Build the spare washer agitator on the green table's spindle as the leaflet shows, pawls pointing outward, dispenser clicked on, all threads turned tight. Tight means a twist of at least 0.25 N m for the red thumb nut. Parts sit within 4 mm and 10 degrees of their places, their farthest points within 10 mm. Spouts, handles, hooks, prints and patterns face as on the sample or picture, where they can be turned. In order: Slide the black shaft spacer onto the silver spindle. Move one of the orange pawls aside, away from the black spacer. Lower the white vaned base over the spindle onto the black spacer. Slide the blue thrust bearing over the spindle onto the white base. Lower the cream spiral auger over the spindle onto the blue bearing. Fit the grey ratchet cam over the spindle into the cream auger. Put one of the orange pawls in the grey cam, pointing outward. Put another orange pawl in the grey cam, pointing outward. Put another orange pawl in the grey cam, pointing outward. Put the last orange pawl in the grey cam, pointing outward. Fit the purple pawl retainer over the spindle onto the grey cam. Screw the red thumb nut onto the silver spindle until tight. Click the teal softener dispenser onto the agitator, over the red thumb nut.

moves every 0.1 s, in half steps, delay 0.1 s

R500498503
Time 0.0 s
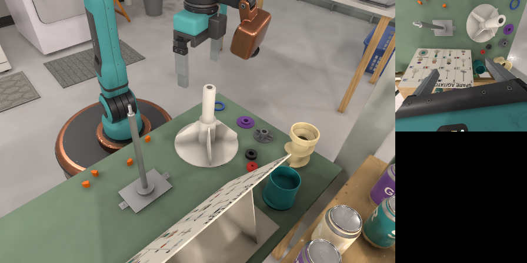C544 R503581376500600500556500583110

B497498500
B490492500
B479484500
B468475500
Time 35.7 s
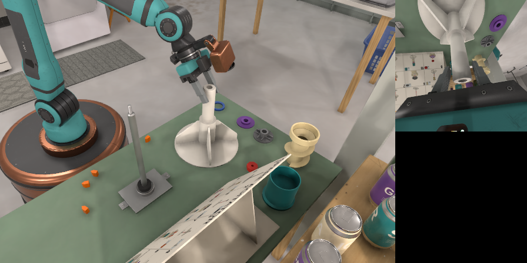C544 R514631420546583470555500583050

hold
R497498500500500500494
R500498500
R500498500500500500494
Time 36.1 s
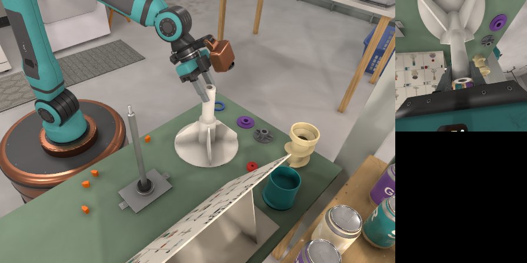C544 R514631420546583469555500583038

hold
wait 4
R497478500
R497454500
R494414497500498500500
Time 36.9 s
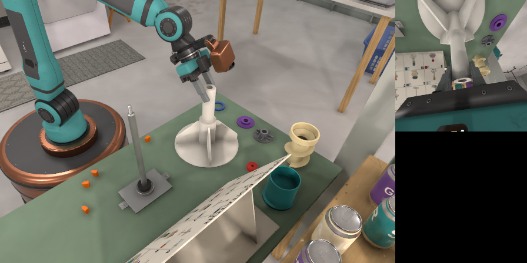C544 R514631420546583469555500583038

R491378494
R487350490500496497500
R484340487499496496500
R481336485499496496500
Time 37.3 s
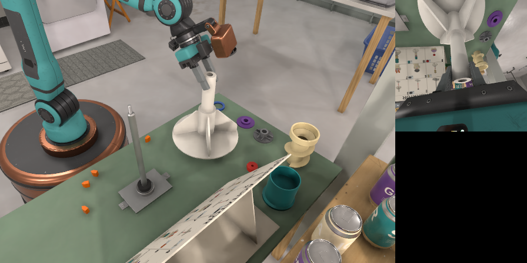C544 R513616420545584470555500584038

R481336482496496496500
R481336482497494497500
R481336482499494496500
R480338480499494496500
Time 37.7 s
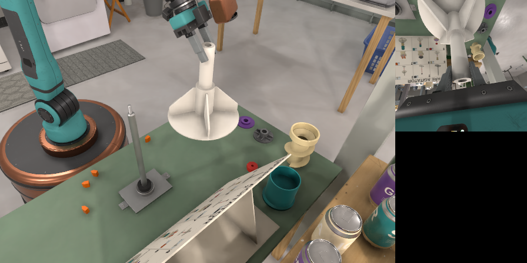C544 R511592417546584471552501585038

R477338478
R471340472497496497500
R467342468
R460348458499498496500
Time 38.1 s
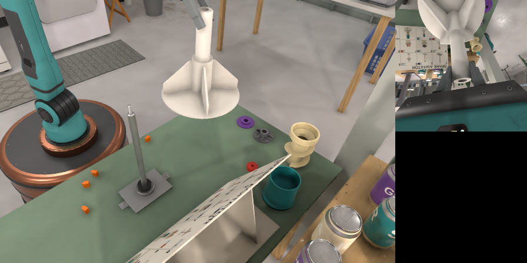C544 R508569414547584473550500587038

R450354448
R437370433499504496500
R423390419497506497500
R408422405497510497500
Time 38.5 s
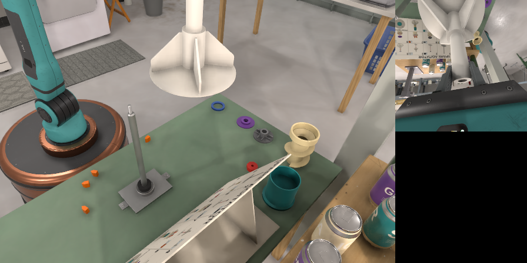C544 R501547407547584473549500587038

R397454394497514497500
R388482388497516497500
R388500388499518499500
R392512393500518500500
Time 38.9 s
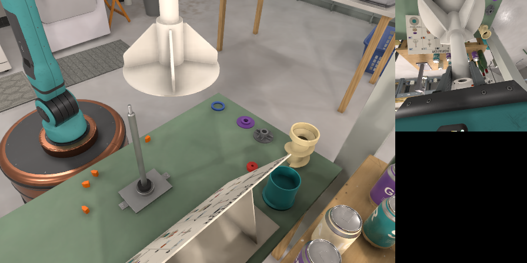C544 R487538392546583470554500584038

R400520402500516500500
R420522419500514500500
R437522439501510499500
R456514460500508500500
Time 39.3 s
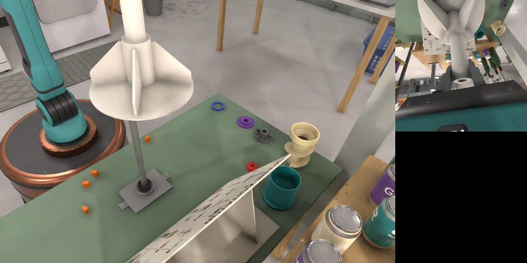C544 R472541376544583466561500579038

R471510475
R483504486
hold
hold
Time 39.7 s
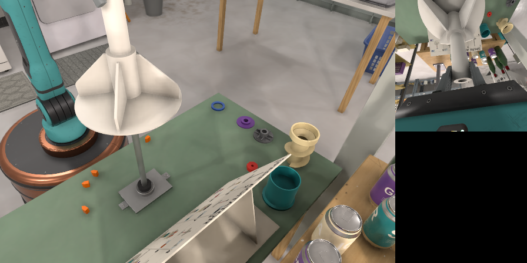C544 R467544370543583464564500577038

hold
R499494504
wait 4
R499494504
hold
R500494506
hold
